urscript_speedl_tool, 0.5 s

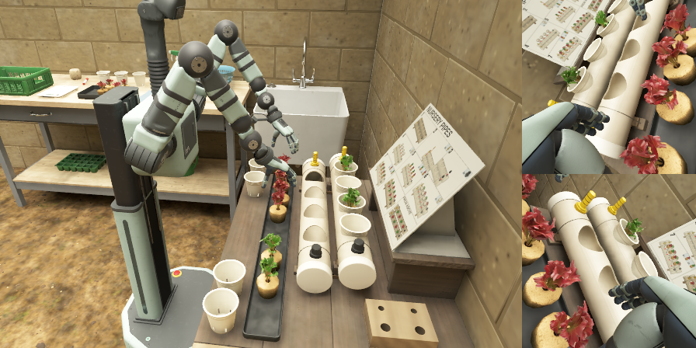R 59 637 1046, 0 100 -1, 97 0 26, 81, tips 13 -10 103, 18 89 104, 3 89 105, -11 90 102. L 92 635 1320, 1 100 -1, -80 1 60, 81, tips 12 10 103, 18 -89 104, 3 -89 105, -11 -90 102. Base. Camera 796, 0 50 87, 100 0 0

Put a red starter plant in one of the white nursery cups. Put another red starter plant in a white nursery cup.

speedl(in_tool([0.002, -0.002, 0.012, 0.00, 0.00, 0.00]), a=5) # right
rq_move(0) # right
set_thumb([0.000, 0.000, 0.000]) # right
set_index([0.000, 0.000, 0.000]) # right
set_middle([0.000, 0.000, 0.000]) # right
set_ring([0.000, 0.000, 0.000]) # right
speedl(in_tool([0.001, 0.003, 0.013, 0.00, 0.00, 0.00]), a=5) # left
rq_move(0) # left
set_thumb([0.000, 0.000, 0.000]) # left
set_index([0.000, 0.000, 0.000]) # left
set_middle([0.000, 0.000, 0.000]) # left
set_ring([0.000, 0.000, 0.000]) # left
set_base([0.000, 0.000, 0.000])
